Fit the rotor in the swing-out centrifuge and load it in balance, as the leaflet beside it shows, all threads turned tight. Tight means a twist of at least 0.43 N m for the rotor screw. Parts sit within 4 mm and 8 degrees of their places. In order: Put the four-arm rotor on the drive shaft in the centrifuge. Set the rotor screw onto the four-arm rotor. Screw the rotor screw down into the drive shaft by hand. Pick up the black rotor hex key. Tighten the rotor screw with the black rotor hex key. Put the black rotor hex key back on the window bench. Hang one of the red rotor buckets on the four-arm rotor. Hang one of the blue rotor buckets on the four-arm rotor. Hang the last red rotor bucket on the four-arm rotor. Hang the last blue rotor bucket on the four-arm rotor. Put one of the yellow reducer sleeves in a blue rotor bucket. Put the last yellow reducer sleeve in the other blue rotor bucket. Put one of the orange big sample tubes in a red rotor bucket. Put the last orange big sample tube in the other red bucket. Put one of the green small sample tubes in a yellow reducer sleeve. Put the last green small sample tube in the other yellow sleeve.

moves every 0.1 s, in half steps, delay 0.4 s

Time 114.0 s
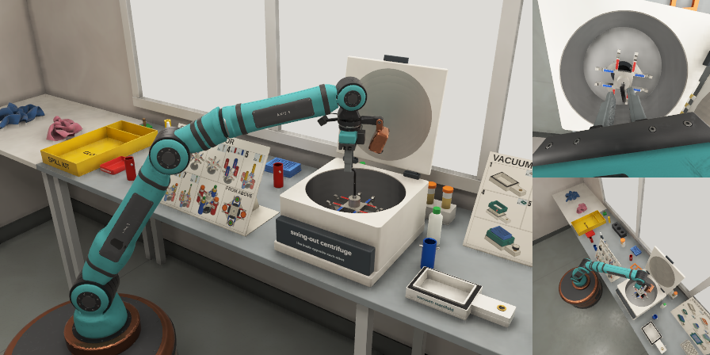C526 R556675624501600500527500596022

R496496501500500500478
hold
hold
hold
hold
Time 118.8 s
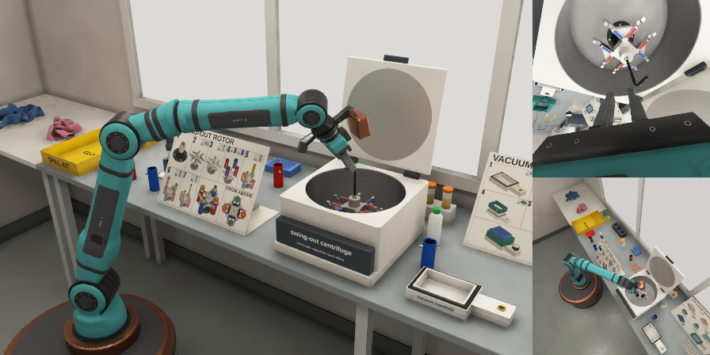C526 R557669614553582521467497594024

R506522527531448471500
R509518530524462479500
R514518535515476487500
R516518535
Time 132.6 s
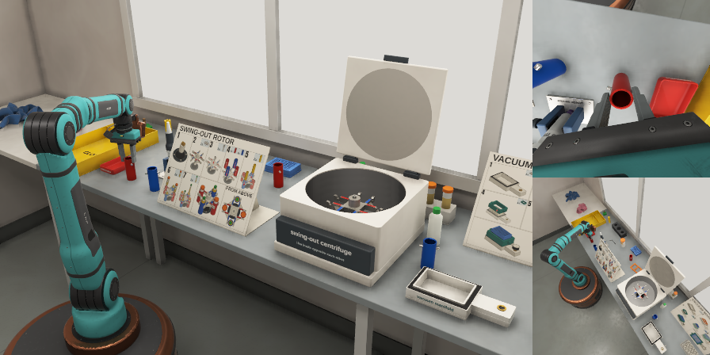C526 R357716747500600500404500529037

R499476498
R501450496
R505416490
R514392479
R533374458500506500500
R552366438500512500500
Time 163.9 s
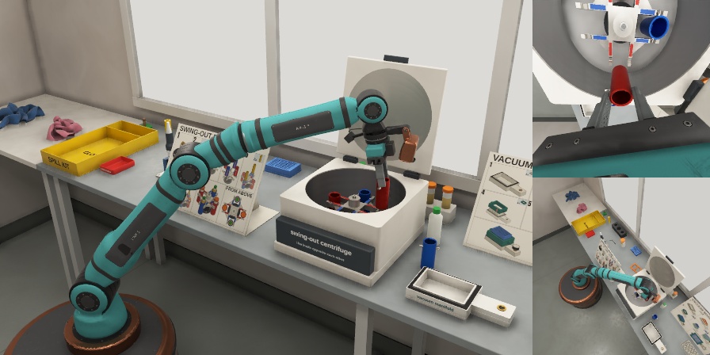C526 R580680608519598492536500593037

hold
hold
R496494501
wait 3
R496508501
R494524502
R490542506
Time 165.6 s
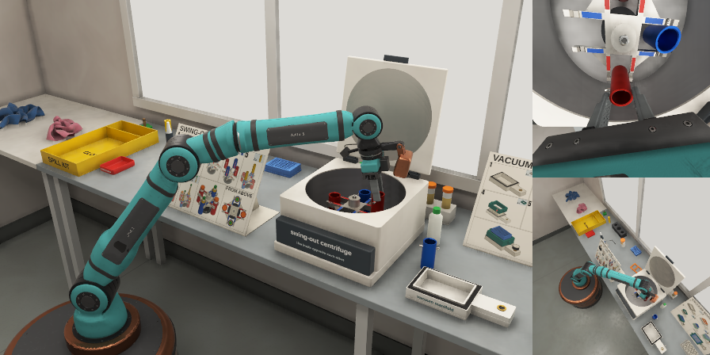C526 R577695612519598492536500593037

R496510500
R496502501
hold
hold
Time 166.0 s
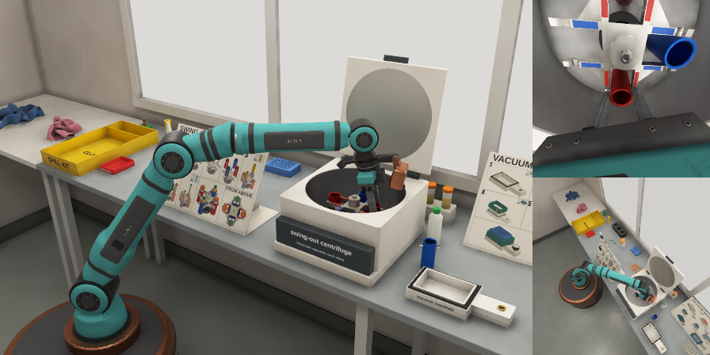C526 R576703612519598492535500593037

hold
R496496501500500500500
hold
hold
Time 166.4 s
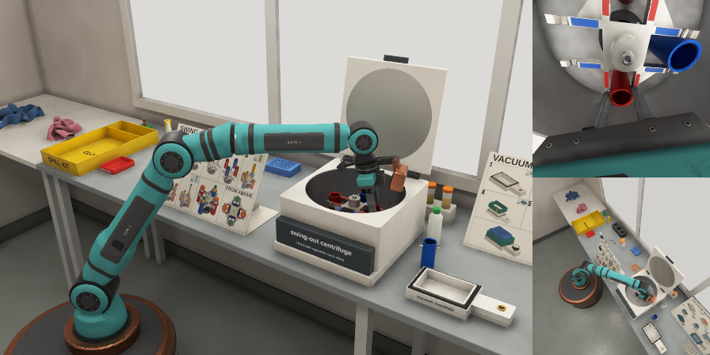C526 R576704612519598492536501593037

hold
R496496501500500500517
hold
hold
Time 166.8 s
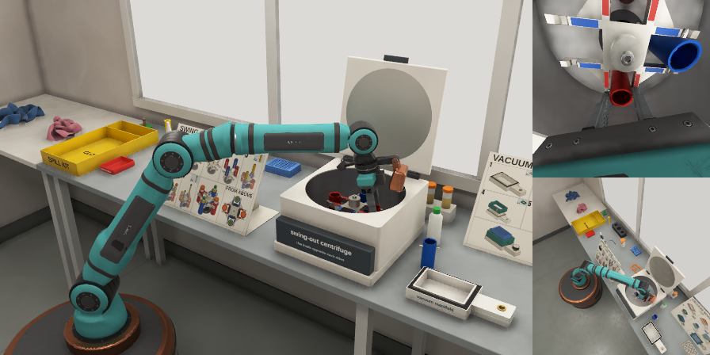C526 R576704612520598492536501593037

hold
R496488500
R493470503
R487444505
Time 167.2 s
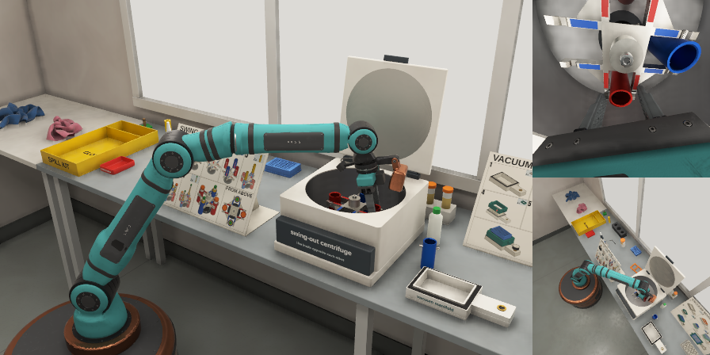C526 R575704612519598492536501593054

R480416510
R475396512502500499500
R471388513
R469394514
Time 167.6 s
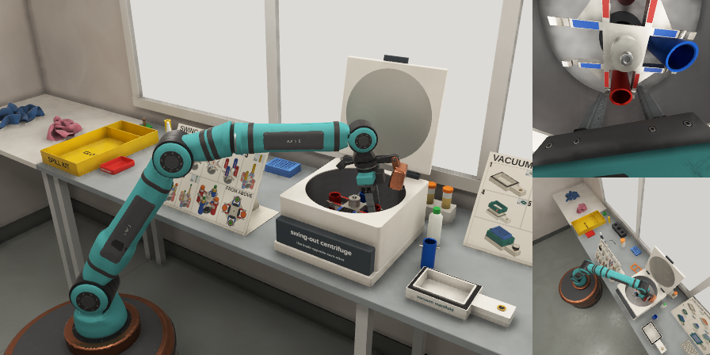C526 R575701613519598492536501593054

R473412514
R479436512
R486460509
hold
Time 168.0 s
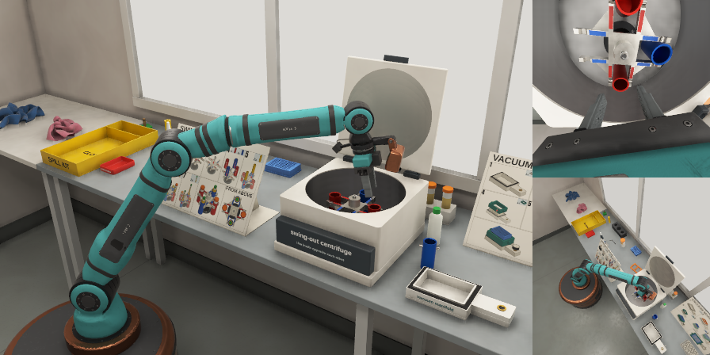C526 R572687614520598492536500593054

R494490502
hold
hold
B500498500
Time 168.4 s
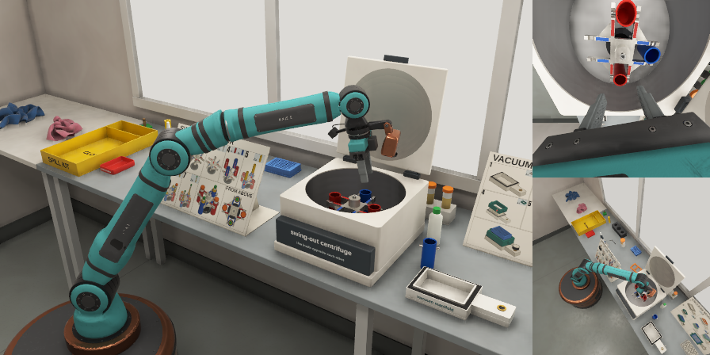C526 R569677616520598492536500593054

B502491500
B504479500
B506466500
B507455500
B509447500
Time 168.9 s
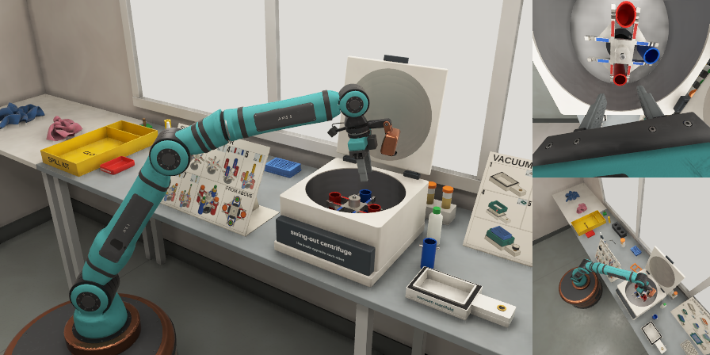C526 R569677616520598492536500593054

B510441500
B511437500
B511435500
B511437500
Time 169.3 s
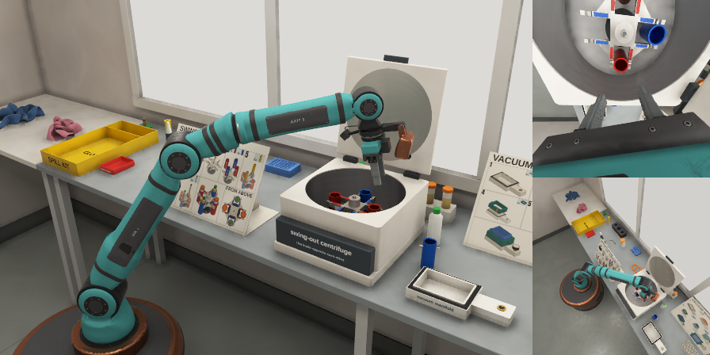C526 R580677608520598492536500593054

B510442500
B509448500
R494494502500500500500 B508457500
B506468500
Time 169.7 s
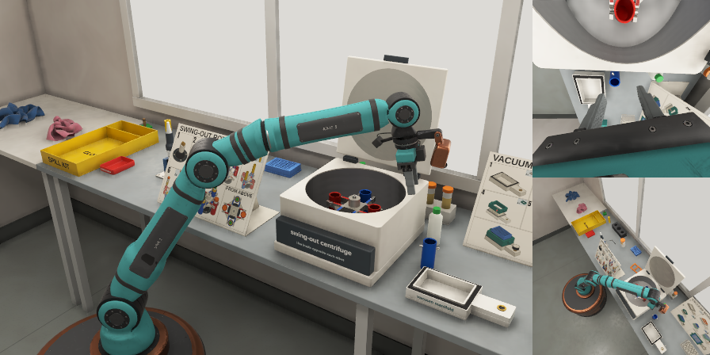C526 R604677589520598493536500593054

R496496501 B503481500
B501492500
hold
hold
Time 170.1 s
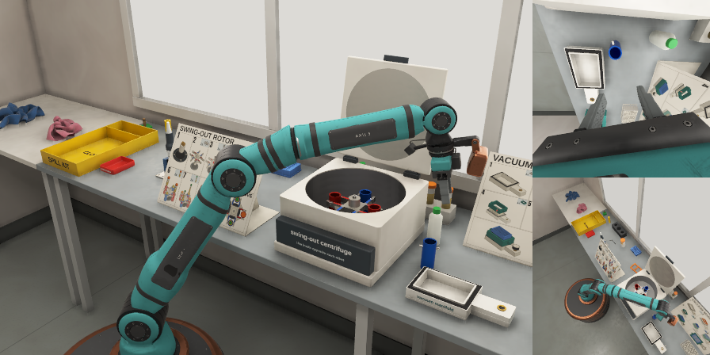C526 R620677577519598493536500593054

hold
hold
hold
hold
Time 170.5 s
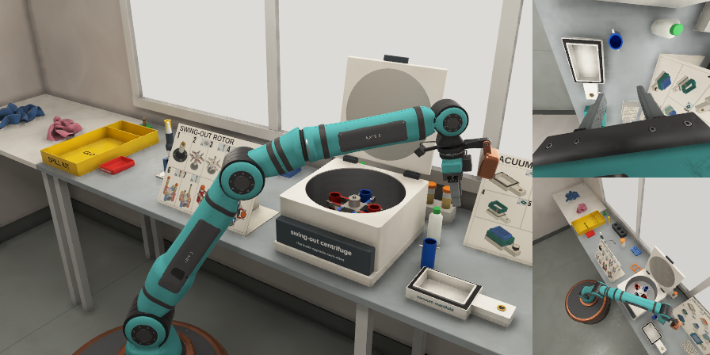C526 R623677575519598493536500593054

R491504504501488502500
R484514508502476506500
R471532515503458509500
R460548519502442514500
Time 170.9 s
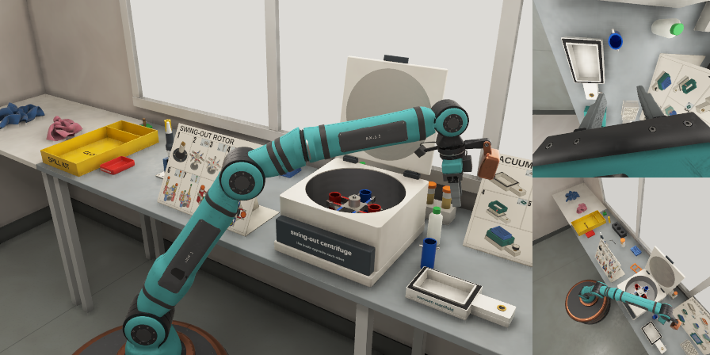C526 R623677575519598493536500593054

R450566524501426518500
R444576527500416520500
R446580523498412522500
R451576518497414520500
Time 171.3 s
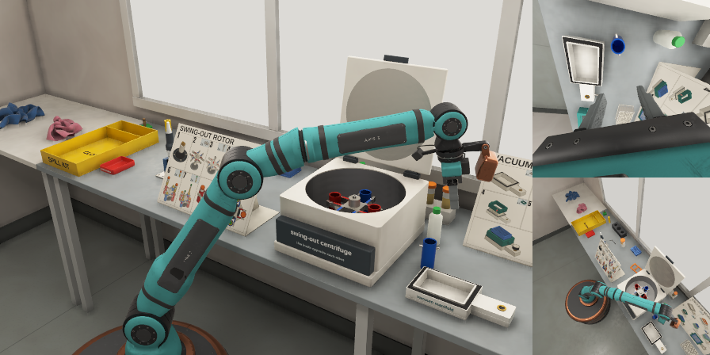C526 R621680576517598496522500597054

R464564511498424516500
R475552508497436510500
R484544502498456506500
R490538502498474504500
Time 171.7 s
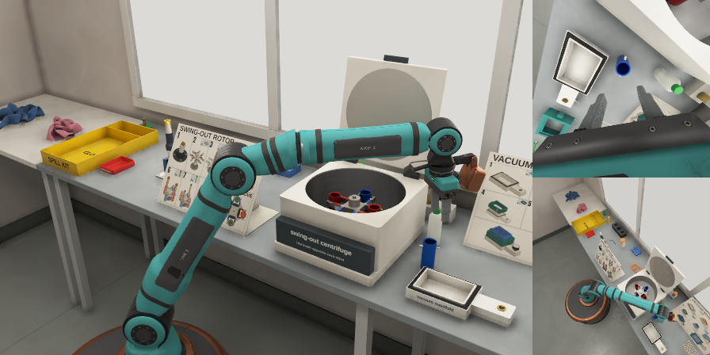C526 R613692580507600500478501598054

R496526500
R497514501
R497504501500498500500
hold
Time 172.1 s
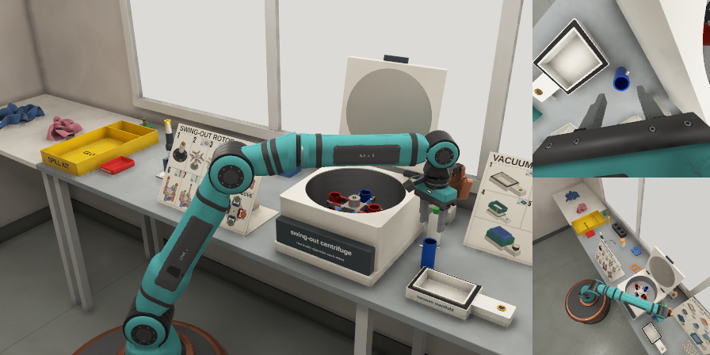C526 R609701581501600500448500585054

hold
hold
R498512499
R497530501
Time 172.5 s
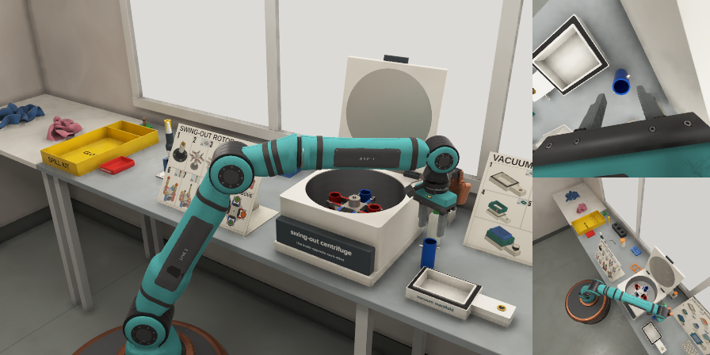C526 R609704581500600500445500583054

R497546501
R499554502
R497550501
R497542501
R497526501
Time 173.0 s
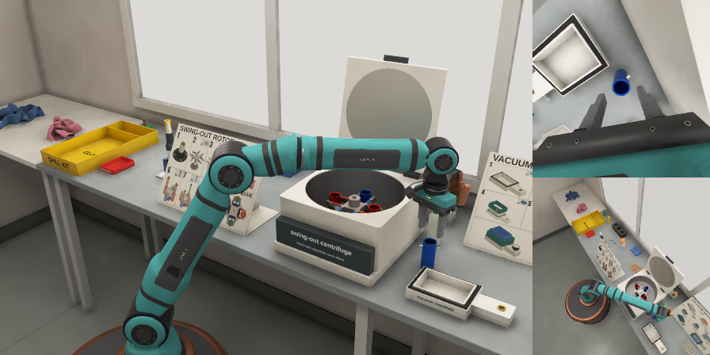C526 R609707581500600500445500583054

hold
hold
hold
hold
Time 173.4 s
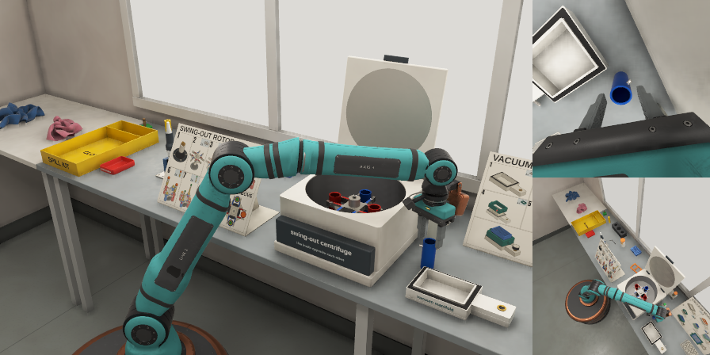C526 R609715581500600500445500583054

hold
hold
R496496499500500500460
R496496499500500500460
R497496501501500498460
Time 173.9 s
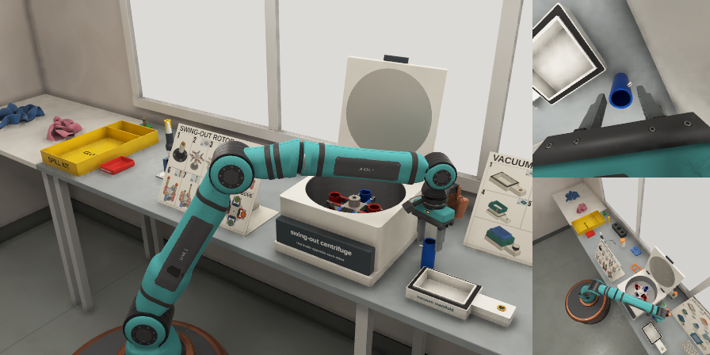C526 R609716581500600500445500583054

R497496501501500498490
R497496501500500500490
R498498499500500500490
hold
hold
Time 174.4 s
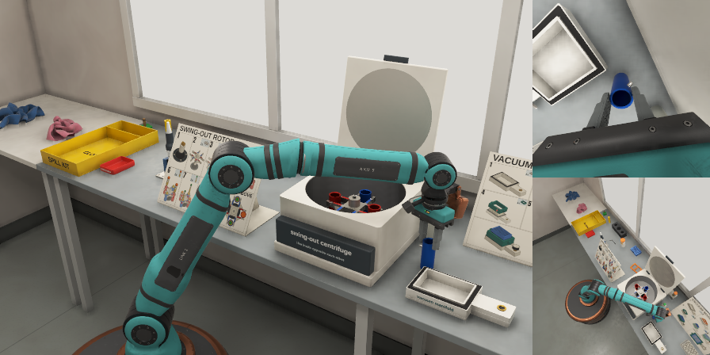C526 R609716581500600500445500583037

hold
hold
R497474501
R497450501
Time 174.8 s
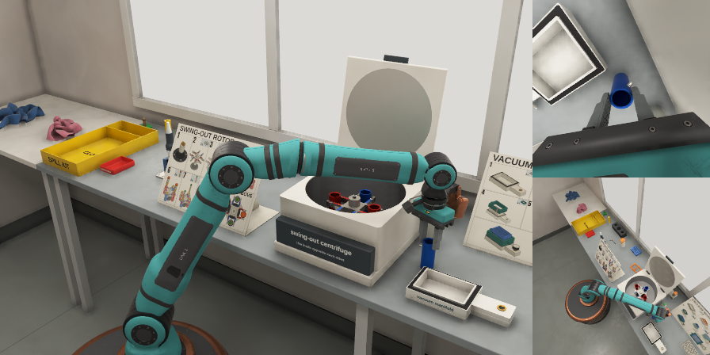C526 R609716581500600500445500583037

R494414501500502500500
R492384502
R486358503500504500500
R480338506500506500500
R465328510500510500500
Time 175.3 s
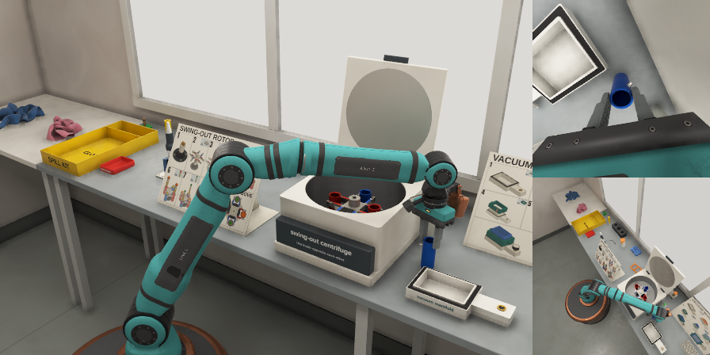C526 R609713581500600500445500583037

R447328516500512500500
R423344525500514500500
R402362532500516500500
R377390543500518500500
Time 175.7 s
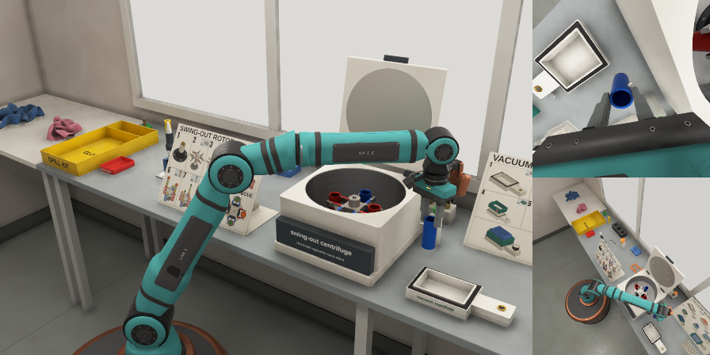C526 R608691582500600500447500585037

R357418550500520500500
R341452556500520500500
R334480561500522500500
R332508564500520500500
